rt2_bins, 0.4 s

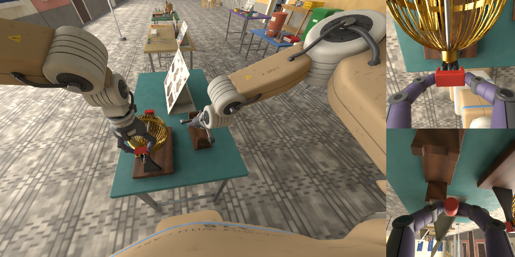R 494 -92 163, 63 12 -77, -20 98 0, 16, tips 0 -16 146, 0 17 146. L 361 130 205, -1 0 -100, -2 -100 0, 36, tips 0 26 145, 0 -26 146. Base. Camera 99 -12 593, 64 -10 -76, -16 -99 0

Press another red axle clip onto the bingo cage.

0 128 128 128 128 128 128 253 128 128 128 128 128 128 128 129 114 128 128 128 212 128 128 128 128 128 128 128 128 128
